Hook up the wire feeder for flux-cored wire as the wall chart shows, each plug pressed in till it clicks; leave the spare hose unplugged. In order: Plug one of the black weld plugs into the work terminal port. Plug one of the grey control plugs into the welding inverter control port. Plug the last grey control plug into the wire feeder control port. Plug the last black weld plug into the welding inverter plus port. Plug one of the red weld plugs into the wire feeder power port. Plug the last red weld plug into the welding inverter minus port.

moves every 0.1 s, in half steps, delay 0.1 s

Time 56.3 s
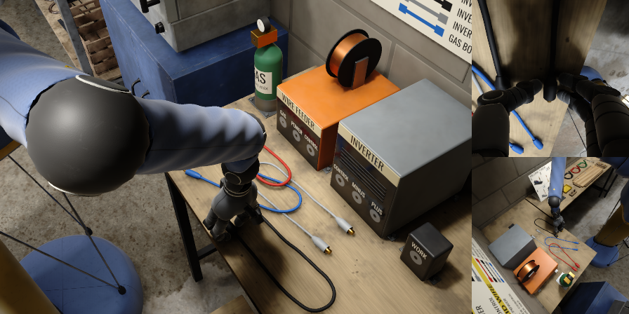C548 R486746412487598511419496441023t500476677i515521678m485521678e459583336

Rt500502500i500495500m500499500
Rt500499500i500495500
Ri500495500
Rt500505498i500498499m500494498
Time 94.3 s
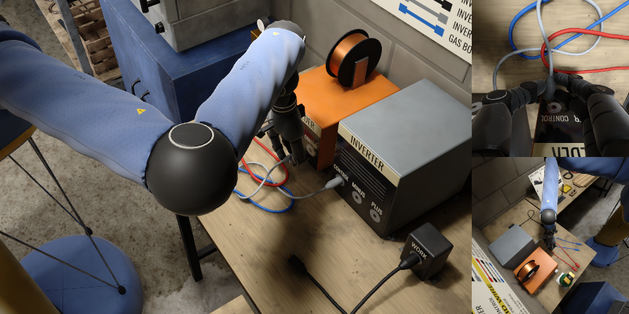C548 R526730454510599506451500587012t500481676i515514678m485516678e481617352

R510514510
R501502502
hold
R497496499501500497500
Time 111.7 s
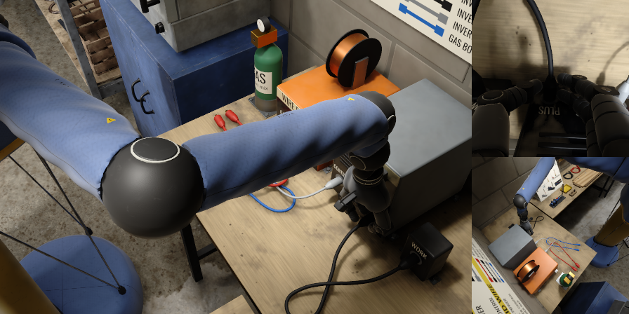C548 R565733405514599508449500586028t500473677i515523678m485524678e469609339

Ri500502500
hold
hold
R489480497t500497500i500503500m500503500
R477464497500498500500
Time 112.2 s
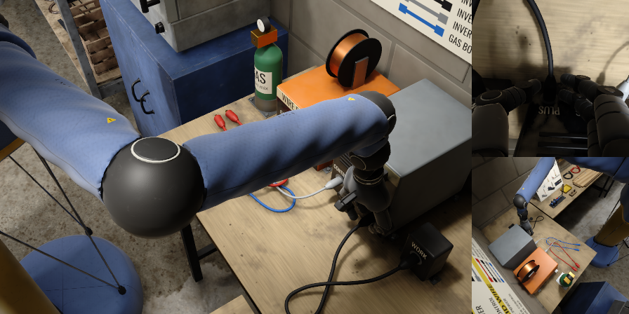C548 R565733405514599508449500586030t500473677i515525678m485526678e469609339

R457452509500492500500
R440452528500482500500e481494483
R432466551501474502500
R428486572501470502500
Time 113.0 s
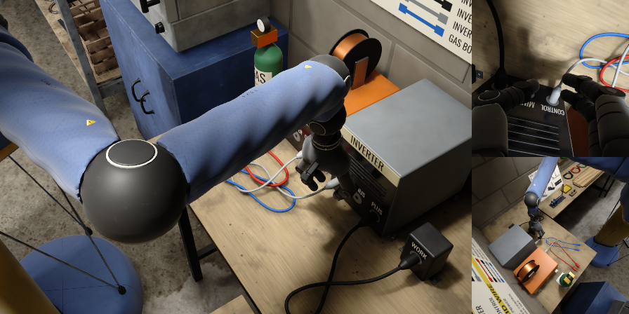C548 R541723426510599512424500565036t500470677i515528678m485528678e466607337

R429496581501468502500
R429496581502468503500
R428498583500466504500
R430496582499468503500
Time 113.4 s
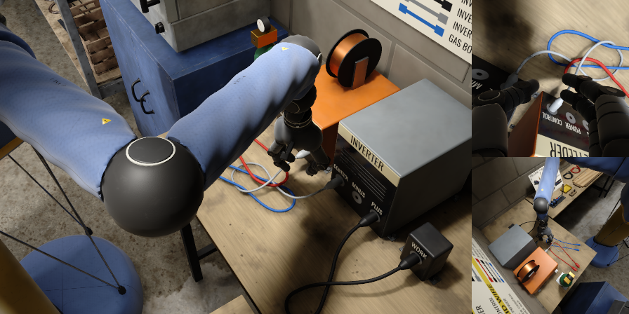C548 R526723444506599514410499544036t500470677i515528678m485528678e472611342

R432496581499468503500
R430498582499468503500e539534542
R430498582499466503500e541538546
R430496582501466502500
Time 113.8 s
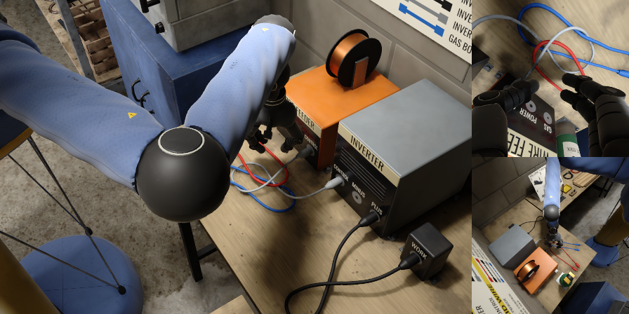C548 R513724460502599514403498524036t500470677i515528678m485528678e478615348

R430494582501468502500
R428498583499468503500
R430498582498468501500
R432498581498468501500
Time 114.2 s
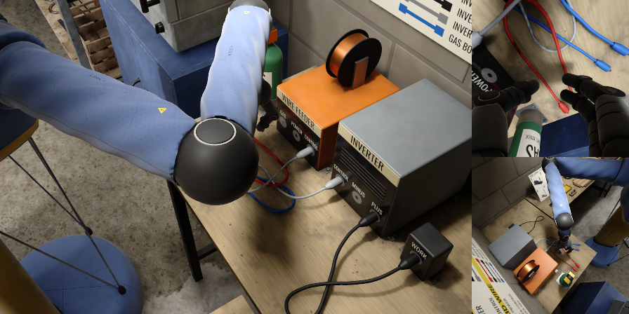C548 R496723480497599513400497497036t500470677i515528678m485528678e490626365

R430498582498466501500
R431502580498468501500e540540585
R437520571499470503500e535526584
R450538557499472503500e527514570
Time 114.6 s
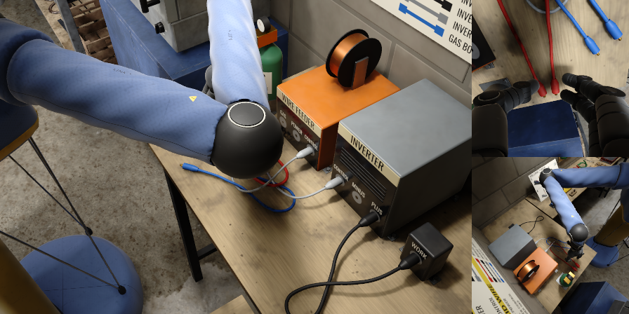C548 R482725497494599511404497473036t500470677i515528678m485528678e499634384

R471544533500478500500e515506542
R486538513500484500500e507502519
R496520500
hold
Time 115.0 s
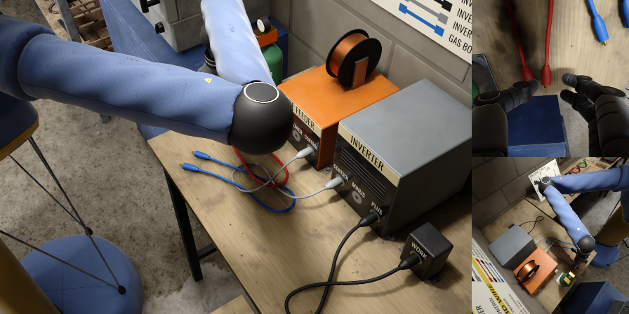C548 R477733503492599509409496460036t500470677i515528678m485528678e502635391

hold
hold
R496512500
R494528501
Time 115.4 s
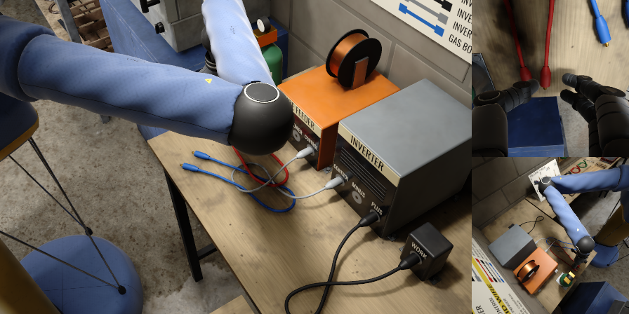C548 R477734503491599509409496459036t500470677i515528678m485528678e502635392

R494536501
R497536499
R504524502
R510512506
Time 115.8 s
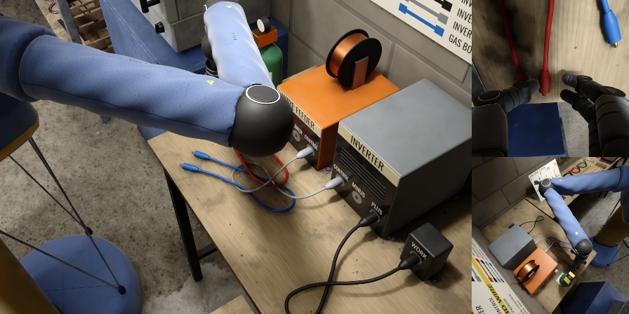C548 R477742504491599509409496459036t500470677i515528678m485528678e502638393

R509506504
R504504502
R497506499
R495508499
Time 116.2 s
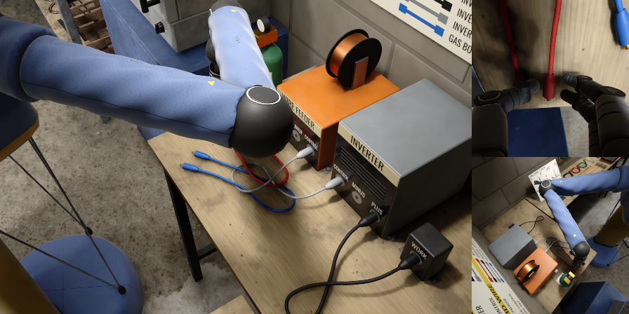C548 R479744504491599509409496459036t500470677i515528678m485528678e502639393

R495504499
hold
hold
Rt500505500i500496500m500495500
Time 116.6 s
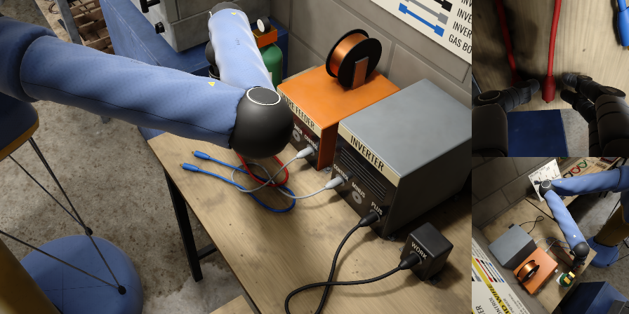C548 R478746504491599509409496459036t500470677i515528678m485528678e502639393

hold
Rt500505500i500496500
Rt500505500i500496500m500495500
Rt500505500i500496500m500495500
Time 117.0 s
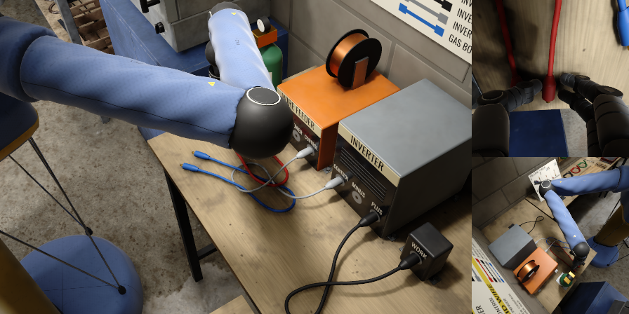C548 R478746504491599509409496459026t500476677i515524678m485523678e502639393

Rt500505500i500496500
Rt500505500i500496500m500495500
Rt500499500i500496500m500501500
Ri500496501
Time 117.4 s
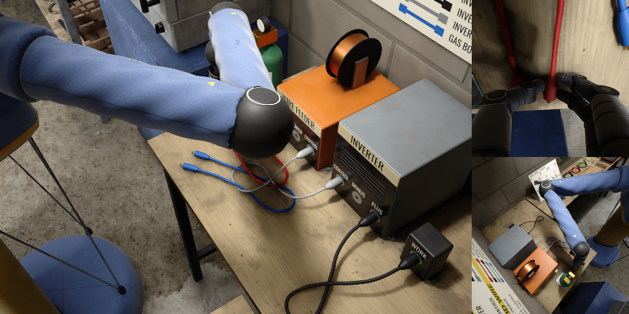C548 R478745504491599509409496459019t500479677i515520678m485521679e502639393

Ri500496500m500500499
Rt500506498i500499499m500495499
Rt500512496i500495497m500491497
Rt500511497i500496498m500493498
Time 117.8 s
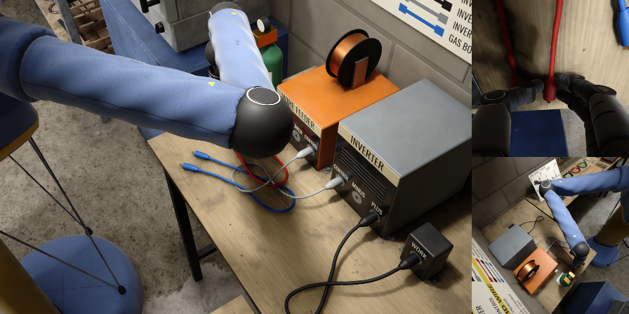C548 R478746504491599509409496459017t500479676i515518678m485520678e502639393

Rt500510497i500493498m500492498
Rt500511496i500492497m500490497
Rt500512496i500491497m500489497
Rm500489496
Rt500513495i500491496m500489496
Ri500490496m500488496
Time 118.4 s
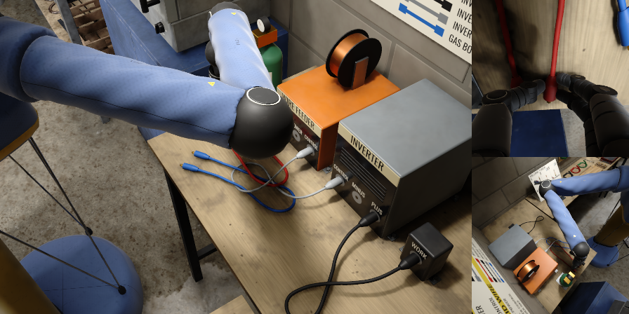C548 R478745504491599509409496459016t500481676i515518678m485520678e502639393

Rt500507497i500495498m500494498
Rt500500501i500500501m500500501
Rt500498500i500502500m500502500
Rt500497500i500503500m500503500
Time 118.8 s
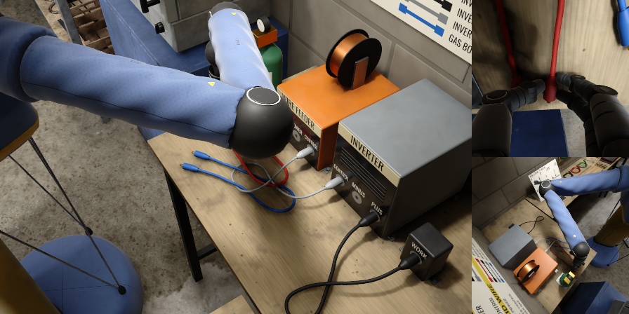C548 R478745504491599509409496459018t500479677i515519678m485521679e502639393

Rt500497499i500504499m500504499
Rt500493500i500507500m500507500
Rm500505500
hold
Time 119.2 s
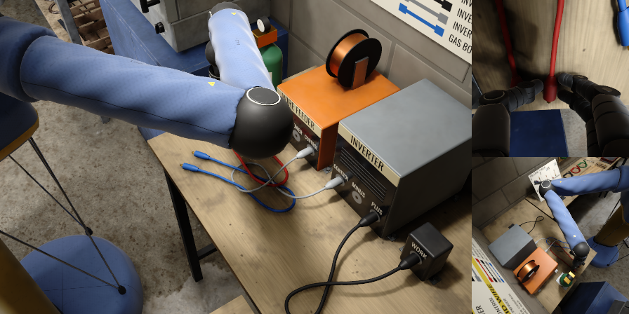C548 R478746504491599509409496459028t500474677i515524678m485526678e502639393

Ri500502500
hold
Ri500501500
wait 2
R497496499500502500500
R496494498
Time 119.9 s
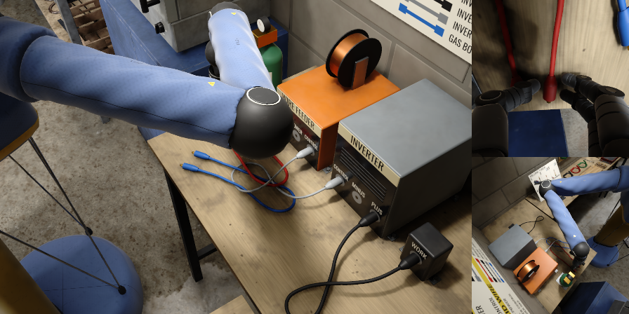C548 R478745504491599509409496460034t500471677i515527678m485528678e502639393

R496496498500504500500
hold
R497500499
hold
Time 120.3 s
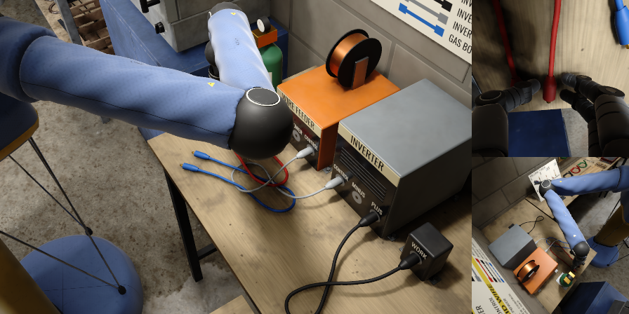C548 R478745504491599509408496461034t500471677i515527678m485528678e502639392

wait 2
Rt500505500i500495500m500495500
hold
Rt500506500m500495500
Rt500506500i500495500m500495500
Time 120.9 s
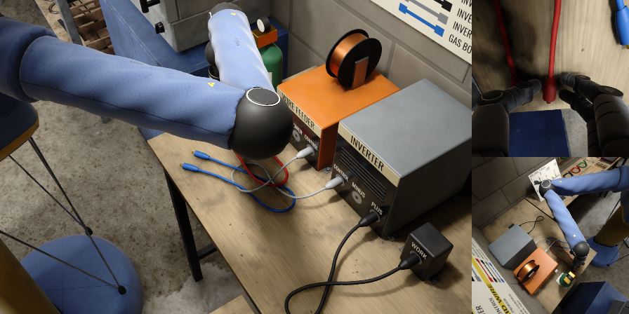C548 R478746504491599509408496461026t500475677i515523678m485524678e502639392

Rt500505500i500496500m500495500
Rt500506500i500495500m500495500
Rt500500499i500495500m500499499
Ri500495500m500500499
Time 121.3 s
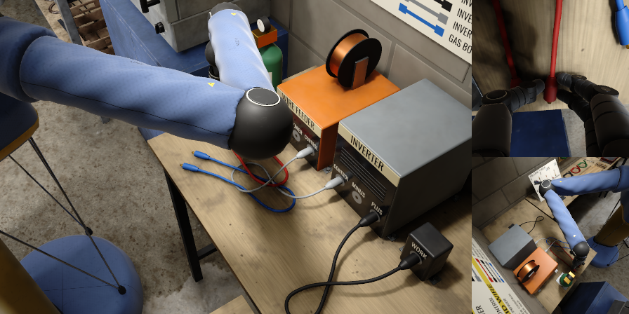C548 R478745504491599509408496461018t500480677i515519678m485521679e502639392

Rt500506498i500498499m500495498
Rt500514496i500495498m500490498
Rt500516495i500493497m500488497
hold
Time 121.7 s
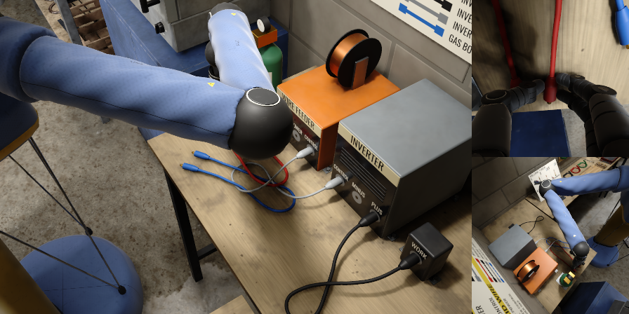C548 R478746504491599509408496461016t500481677i515518678m485521679e502639392

Rt500512495i500491496
hold
Rt500513495m500487495
hold
hold
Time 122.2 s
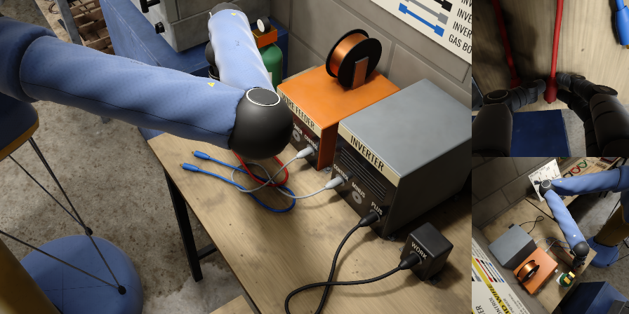C548 R478746504491599509408496461016t500481676i515518678m485521679e502639392

R496486500t500514494i500490496
R496476500i500489496m500487495
R495464499500504500500m500486495
R494452497500508500500t500515494
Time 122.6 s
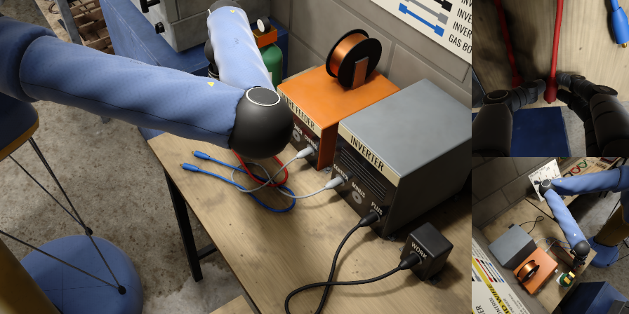C548 R478742504491599510408496462016t500481676i515518678m485521678e502638392

R491434496502514499500
R489418497504522500500i500488496
R487410494510526501500t500516493m500485494
R487406494514528504500t500517493i500487495m500484494
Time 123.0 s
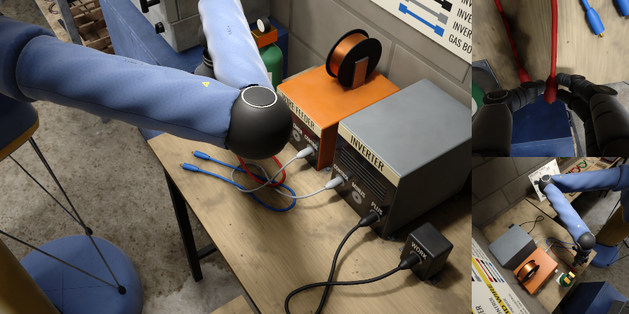C548 R476725503493599515403497476015t500481676i515518678m485521678e500633385

R486406492515528503500
R485406495517528502500
R486408492517528502500
R490408483514528501500
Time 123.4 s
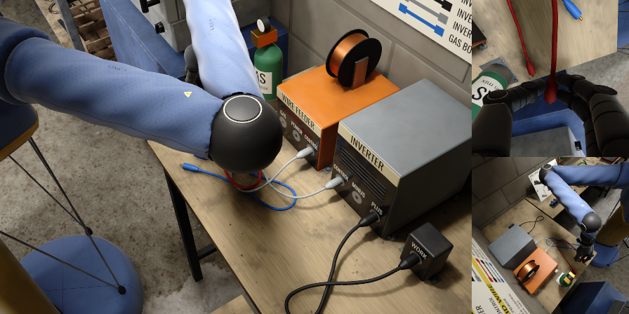C548 R474705502497596528400498497015t500482676i515518678m485521678e494626373

R496422461510526501500
R503440441504526500500
R511466424500528500500
R516486417498528501500
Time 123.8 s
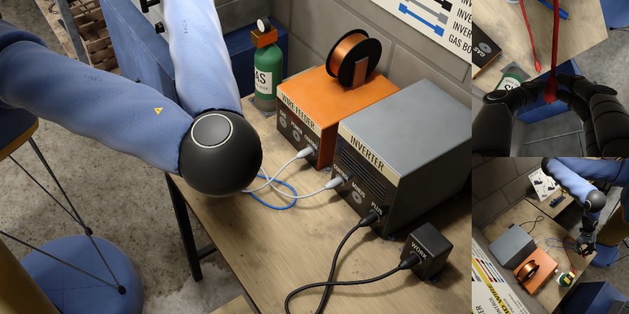C548 R475693490504594533402498518015t500482676i515518678m485521678e485620357

R518496411498526501500e425480403
R519500410499526498500
R530506416499528498500
R541516423497528499500
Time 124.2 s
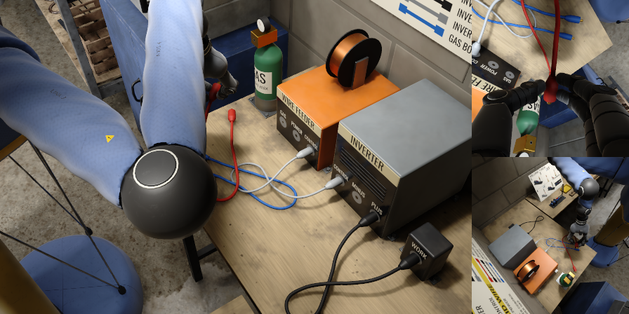C548 R481694471511594531407498537015t500482676i515518678m485521678e469615338

R560530449497530499500
R577542474497532499500e493500495
R585552495494532501500
R587556507490532503500
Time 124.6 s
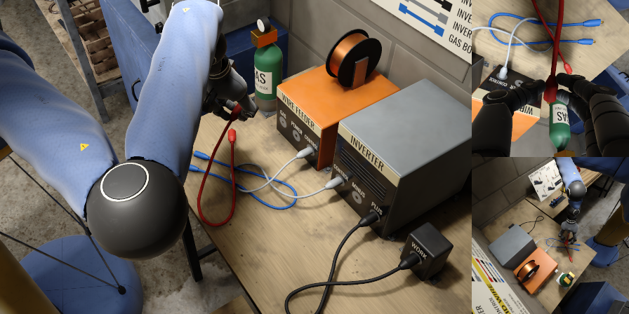C548 R497702463516595526418498557015t500482676i515518678m485520678e467614336

R581560513489532504500
R572560516490530506500
R554560517490526506500
R541564515490526506500
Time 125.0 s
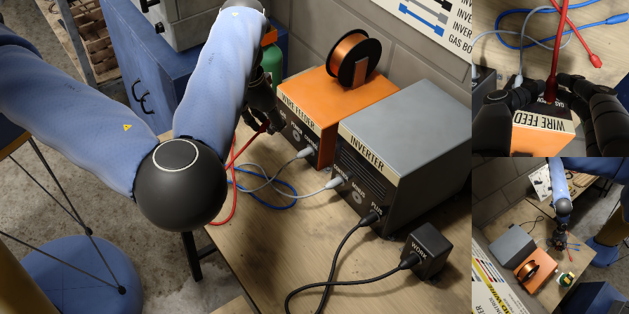C548 R513717466515598515433499574015t500482676i515518678m485520678e479618349

R531562517490524506500
R524560518492520507500
R518550515494516506500
R512538509495510503500
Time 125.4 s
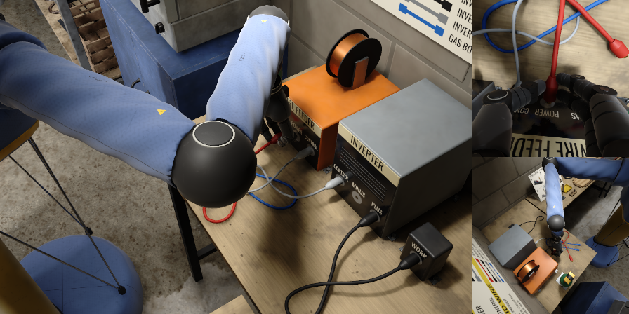C548 R519730469511599507445500583015t500482676i515518678m485520678e487623360

R506518506
R499502503500502500500
hold
hold
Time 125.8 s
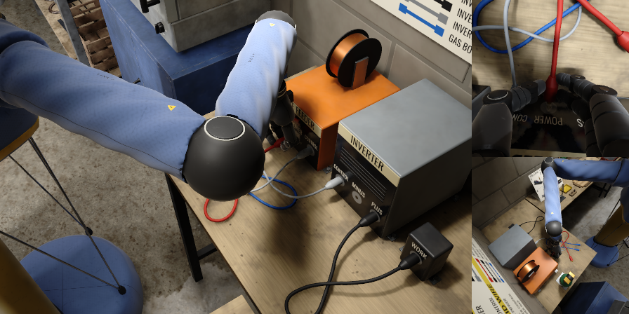C548 R520733469510599506447500585015t500482676i515518678m485520678e488624362

R505500504500498500500
R512500509
R512500509
R511496507
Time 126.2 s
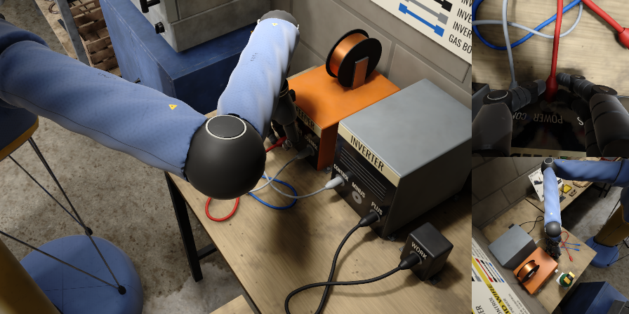C548 R522733471510599506446500584015t500482676i515518678m485521678e489625364

R510496506
R508496507
R506496506
hold
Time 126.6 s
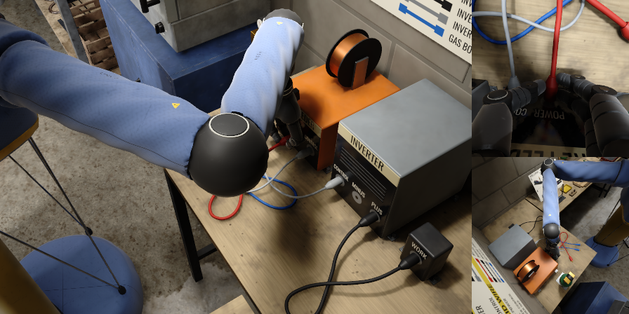C548 R524733472510599506446500584015t500482676i515518678m485521678e490626365

hold
hold
R504494502t500524489i500481491m500478491
R508494507t500526488i500479491m500477491
R509496508
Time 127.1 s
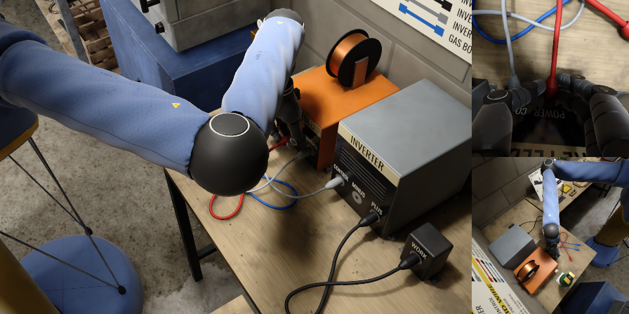C548 R525733472509599506446500584015t500482676i515517677m485521678e490626366

R512496509i500479491
hold
hold
hold
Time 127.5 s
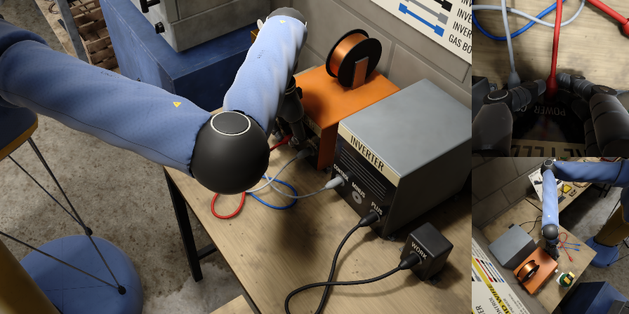C548 R526734473509599506446500584015t500482676i515518677m485520678e491626366

hold
R501494502
R498494501
R495496499
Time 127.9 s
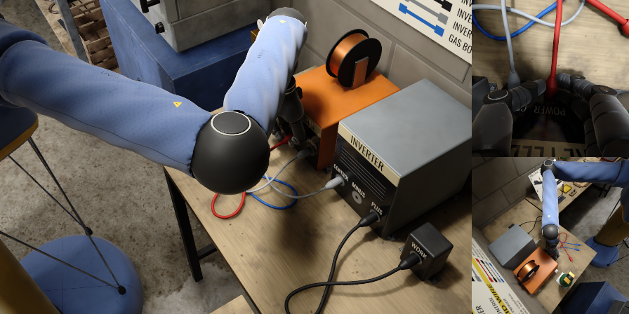C548 R526733473509599506446500584015t500482676i515517677m485520678e491626366

R492494498
hold
hold
Rt500520491i500484493m500482493
